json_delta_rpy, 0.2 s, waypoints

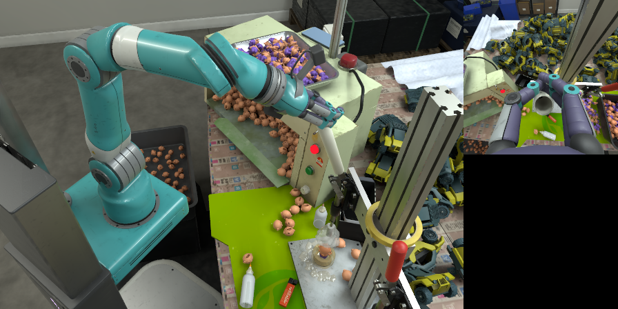R 237 -425 1287, 63 -56 -54, -66 -75 0, 0, tips 0 0 121, 10 3 123, -10 4 122. Camera -275 -609 1710, 55 44 -71, 60 -80 -3

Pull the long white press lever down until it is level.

{"arm": {"position": {"x": -67.2, "y": 72.2, "z": -70.9}, "rotation": {"roll": -0.1, "pitch": -0.7, "yaw": 0.1}, "thumb": {"thumb_x": 0.0, "thumb_y": 13.1, "thumb_z": -8.8}, "index": {"index_x": 0.0, "index_y": -11.5, "index_z": -6.2}, "middle": {"middle_x": 0.0, "middle_y": -11.4, "middle_z": -6.2}}}
